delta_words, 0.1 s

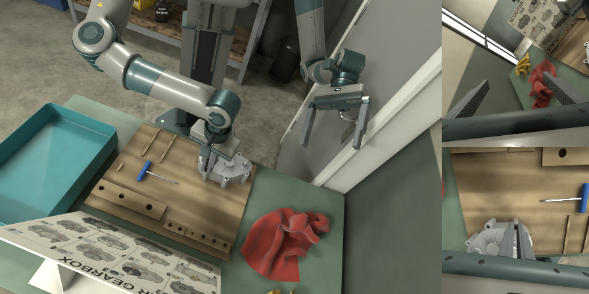R 81 680 422, 0 100 0, -87 0 48, 8. L 375 489 413, -28 36 -89, -57 68 46, 128. Base. Camera 757, 14 79 59, 98 -18 0

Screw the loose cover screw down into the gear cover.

R down 1 cw 39 close 8 L right 0 tipaway 0 B500500500
